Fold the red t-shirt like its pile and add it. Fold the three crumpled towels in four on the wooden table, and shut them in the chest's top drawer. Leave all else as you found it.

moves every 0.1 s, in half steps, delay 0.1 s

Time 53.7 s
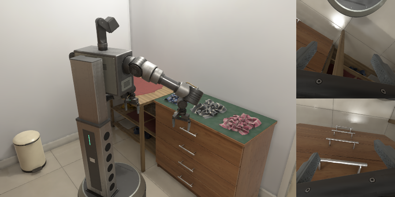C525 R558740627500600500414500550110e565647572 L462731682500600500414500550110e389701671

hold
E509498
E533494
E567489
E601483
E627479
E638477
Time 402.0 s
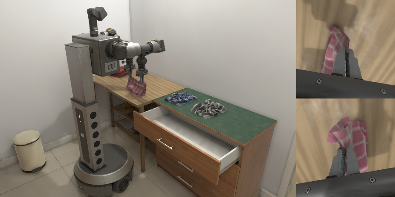C525 R482697762499600500425499434006e519603723 L451693797500600501576500565004e407594825

R495434491499490499500e499424501 L484430479500492500500
R495434491499490499500e500430497 L484430479500490500500
R495432491500490500500e500442492 L484428479500490500500
R498434491500490500500e496434490 L487430480500490500500
R500446494499492501500e495436491 L489444485499492501500
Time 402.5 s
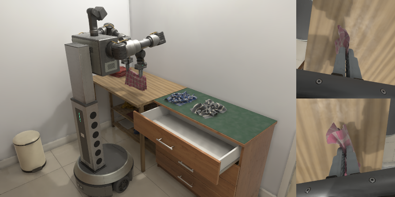C525 R480680760500600500431500428006e520587722 L447675792501600501570499571004e404581826

R500460497e495452494 L493460490
R499480499500498500500e497478497 L496480496500498500500
Re497494500
hold
hold
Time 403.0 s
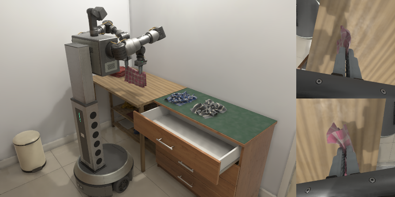C525 R480673759500600500433499426006e519577720 L446668790500600501568499573004e402575825

hold
hold
hold
hold
hold
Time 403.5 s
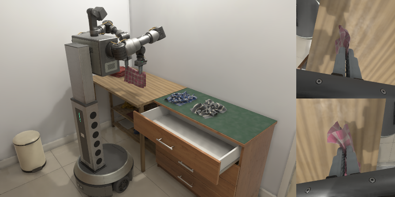C525 R480673759500600500433499426006e519577720 L446668790500600501568499573004e402575825

hold
hold
hold
hold
hold
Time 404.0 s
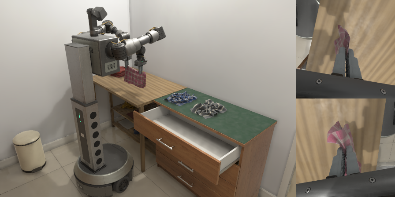C525 R480673759500600500433499426006e519577720 L446668790500600501568499573004e402575825

hold
hold
hold
B500500498
B500500494
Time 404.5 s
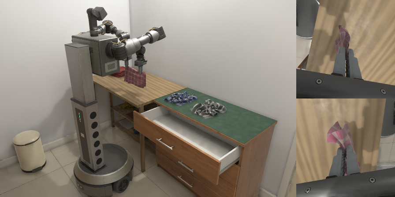C525 R480673759500600500433499426006e519577720 L446668790500600501568499573004e402575825

B500500488
B500500482
B500500476
L501500499 B500500470
L501500499 B500500464
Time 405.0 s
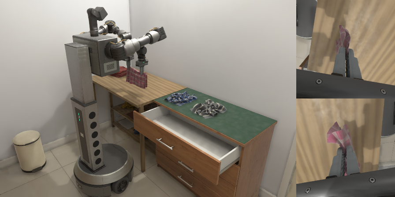C525 R484673754500600500428499430006e520577714 L452668786500600500572499569004e409575824

R501500499 B500500460
B500500454
B500500450
R500500497 L501498498 B500500444
B500500440
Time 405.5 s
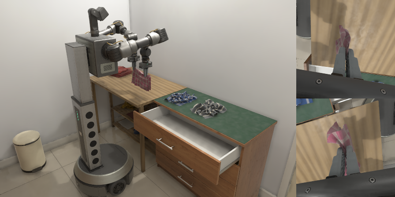C525 R493673737499600500418499442006e522577693 L466668775500600500582499557004e429575819

B500500436
B500500432
B500500428
R501498498 B500500425
B500500421
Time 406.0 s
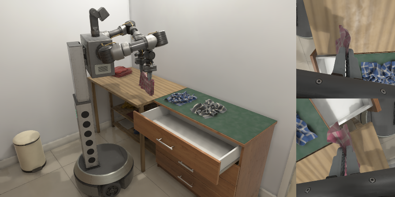C525 R501673711499600500407499464006e519577662 L484668753500600500593499535004e458575806

B500500418
R499500498 B500500416
L498500498 B500500415
B500500413
B500500412
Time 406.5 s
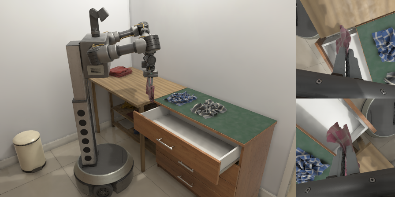C525 R501673676499600500400499493006e504577624 L498668721500600500600499506004e488575780

B500500411
B500500411
B500500410
B500500410
B500500411
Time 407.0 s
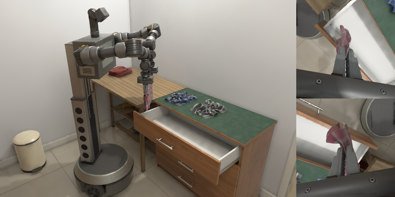C525 R490673640499600500403499525006e477577591 L502668685501600500597499474004e511575744

B500500412
B500500413
B500500415
B500500418
B500500420
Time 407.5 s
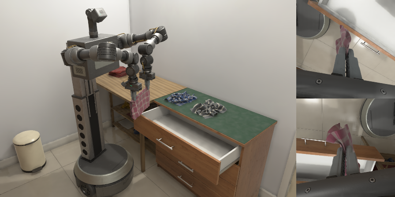C525 R469673611500600500416499554006e441577568 L494668650501600500584499445004e521575702

B500500423
B500500426
B500500431
B500500434
B500500438
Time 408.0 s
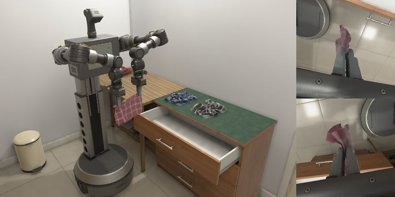C525 R445673592500600501433499575006e405577558 L479668623501600500566499425004e519575666

B500500442
L502498501 B500500447
R502500501 B500500451
B500500458
L501500503 B500500463
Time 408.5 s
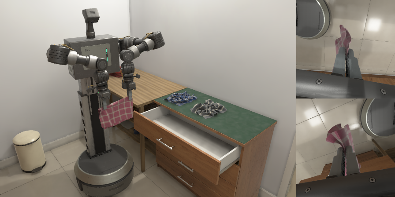C525 R424673583500600501449499586006e377577558 L464668606501600500550499413004e511575639

B500500468
B500500473
L502500501 B500500479
R502500501 B500500485
L504500502 B500500491
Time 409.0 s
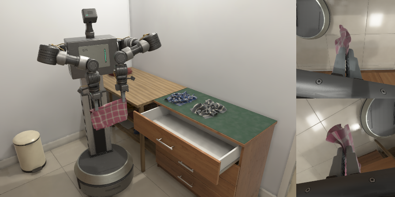C525 R413673580500600501458499591006e363577560 L455668599501600500541499409004e505575626

hold
B504500500
B510500501
B518500500
B525500500
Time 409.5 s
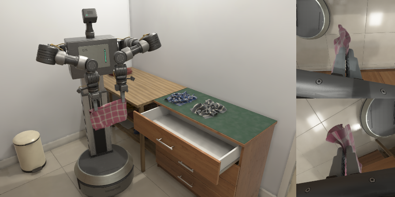C525 R413673578500600500459500591006e362577558 L455668597501600499540499408004e505575623

B532500500
B538500501
B543500500
B549500500
B554500500
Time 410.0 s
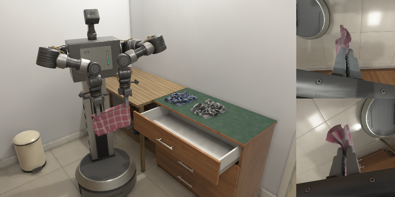C525 R421673560500600500459500591006e369577543 L463668579500600499540499408004e512575607

B560500500
B563500500
R501500498 B567500500
B570500500
B573500500
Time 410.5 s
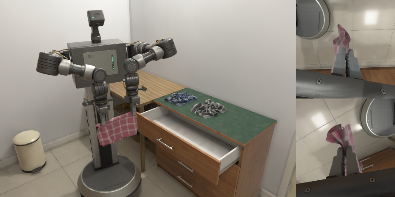C525 R434673530500600500459500591006e381577514 L476668549500600499540499408004e524575578

B573500500
L500500500 B573500501
B574500500
B574500500
B572500500
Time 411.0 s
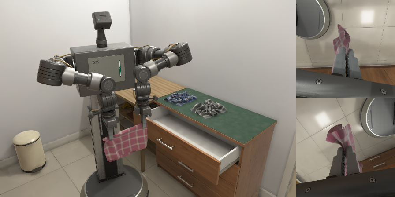C525 R450673495500600500459499591006e397577479 L492668514500600499540499408004e540575543

B570500500
B567500500
B564500500
B560500500
B555500500
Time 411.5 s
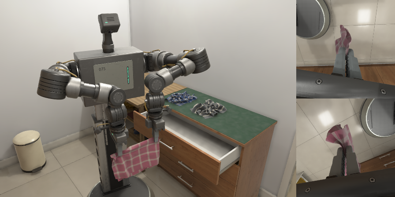C525 R464673463500600501459499591006e412577446 L506668482500600500540500408004e555575510

B551500500
B545500500
B539500500
B533500500
B526500500
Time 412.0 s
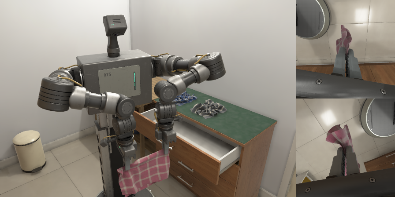C525 R474673440500600501459499591006e422577423 L516668459500600500540500408004e565575487

B519500500
B512500500
B505500501
B501500504
B500500509
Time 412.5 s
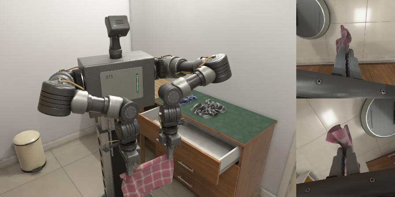C525 R477673434500600501459499591006e426577415 L519668453500600500540500408004e569575479

B502500516
B504500523
B505500529
B505500535
R502500501 B506500542
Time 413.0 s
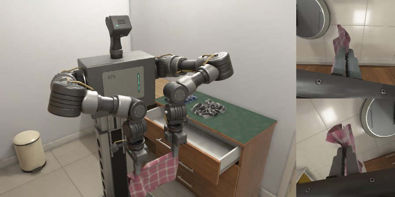C525 R486673435500600501453499588006e434577412 L526668457501600500547499412004e573575485

B507500547
L502498504 B508501553
R502500501 B509501558
B510501564
R502500501499498502500 B510501567
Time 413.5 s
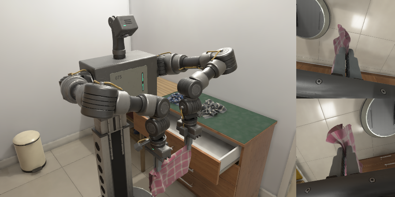C525 R508673440500600501437499578006e461577408 L544668469501600500562499422004e584575505

B510501572
L500500503500498500500 B511501574
B512501578
B513501582
B513501583
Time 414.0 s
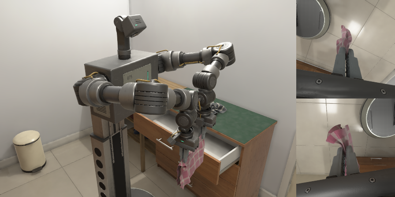C525 R538673454499600500418500557006e500577411 L564668492501600500581499442004e593575536

B513501586
L499498503 B513501589
R499498503 B513502588
B513502589
B513502587
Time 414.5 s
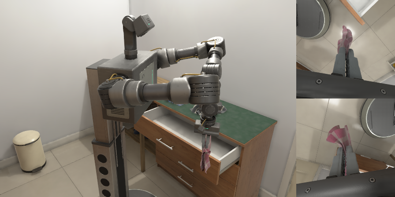C525 R567673480499600500404499529005e544577426 L580668524501600500596500471004e593575574

B513502587
B513502587
B513502585
B513502583
B512502580
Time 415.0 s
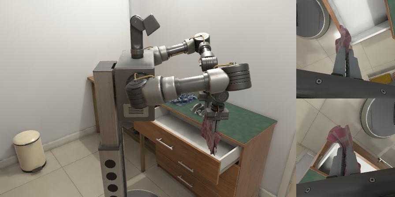C525 R585673513499600499400499497005e580577455 L584668559500600500600500502004e581575612

B511501575
B510501572
B510501571
B510501567
B509501562
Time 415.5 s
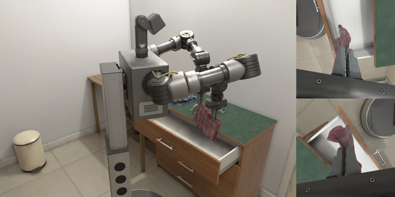C525 R592673545500600499404499471005e603577489 L579668589500600500596499528004e562575639

B508501555
L501500498 B507501550
B507501545
R500500496 B505501539
B504501533
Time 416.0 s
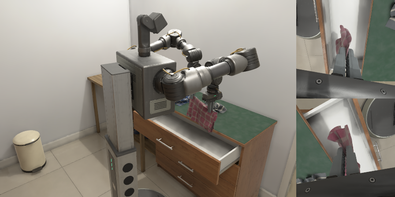C525 R592673568500600499412499453005e614577516 L571668608500600500589499546004e544575655

B504501527
L499498497 B503501520
B502501513
R502500497 B500501507
R500498496
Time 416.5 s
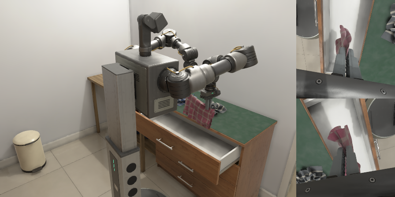C525 R591673577500600499415499447005e617577528 L567668615500600500585500552004e535575661

hold
hold
hold
hold
L500500500
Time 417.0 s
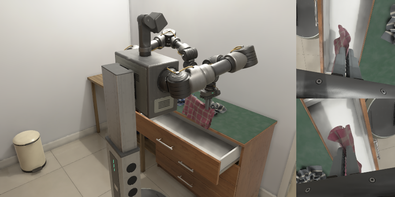C525 R591673576500600499415499447005e617577529 L566668615500600500585499553004e534575661

hold
hold
hold
B500500500
hold
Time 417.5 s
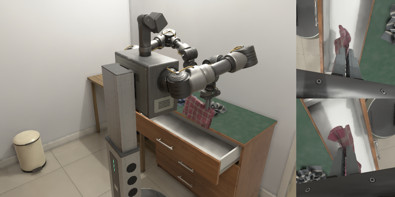C525 R591673576500600499415500447005e617577529 L566668615500600501585499553004e534575661

hold
hold
hold
hold
hold
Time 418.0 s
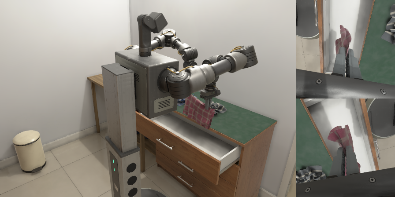C525 R591673576500600499416499447005e617577529 L566668615500600501585499553004e534575661

hold
hold
hold
hold
hold
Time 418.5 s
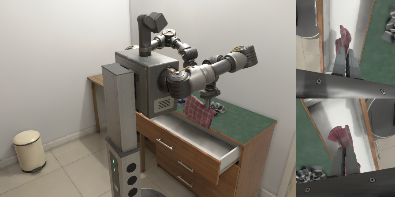C525 R591673576500600499416499447005e617577529 L566668615500600501585499553004e534575661

R498512496500498500500 L494512494500498500500
R493526493 L489526488500496500500
R490542489500496500500 L482542484500496500500
R490550489500494500500 L481548481500494500500
R489554488500494500500 L479554480500494500500
R489554488500494500500 L481554481500494500500
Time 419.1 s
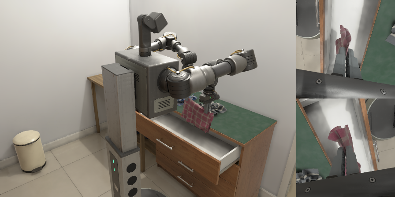C525 R589680575500600499417499444005e618583529 L563675612500600501583500555004e536581660

R489554488501494498500 L482554484498494499500
R490556489501494498500 L482554484498494499500
R490556489500494500500e502540504 L483556485500494500500
R491556492500494500500 L487556487500494500500
R493556493502494501500 L489556491500494500500
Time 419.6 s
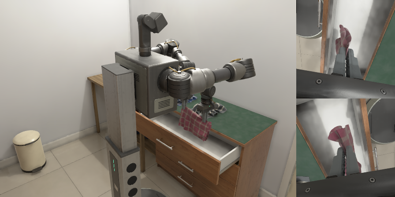C525 R587695572500600499420500440005e619595531 L559690608500600500580500559004e539594659

R491558492 L489558491500494500500e506546490
R493558493501498498500 L489558491e506542490
R491558492502498497500 L493558493501500498500
R492558495 L492558495502500497500
R493558496502500497500e492542505 L492558495
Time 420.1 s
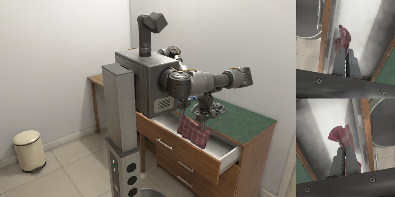C525 R585710570501600500422501438005e618607532 L556705606500600500578499562004e541606656

R494560494e491544504 L493560496501500498500
R496560495502500497500e490546501 L497560498502500497500
R500556500504500498500e491542499 L502556501503500495500
R506552506505500496500 L507552504503500495500
R518548513505500492500 L517550515504500493500
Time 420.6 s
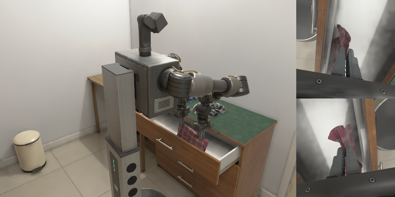C525 R583725569503600502422504438005e615619532 L555720605503600502578496562004e540618653

R527548521506500490500 L526550523507500493500
R533544527508500491500e491538492 L533548527508500491500
R535544527508500491500e491546485 L534546526508500491500
R534544526509500489500 L534544526507498488500
R534544526509500489500 L534546526508498486500
